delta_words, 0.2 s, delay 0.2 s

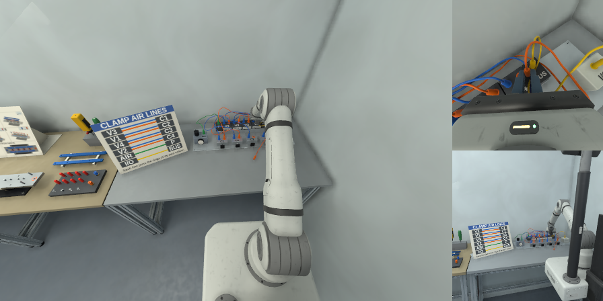R 243 659 849, 32 69 65, 90 0 -45, 12. Base. Camera 755, 0 76 65, 100 0 0

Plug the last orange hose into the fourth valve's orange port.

R left 18 up 2 away 10 close 12
